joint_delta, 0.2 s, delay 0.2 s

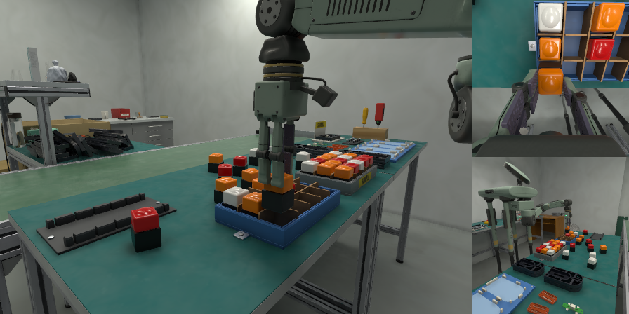R joints -111 103 74 117 -109 -98 -10, 487 317 122, 1 -1 -100, 3 -100 1, 38. Torso joints 597. Base. Camera 246 697 241, 65 -73 -21, -74 -67 0

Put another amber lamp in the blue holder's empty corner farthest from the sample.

R497481523520529512498462 B500500500
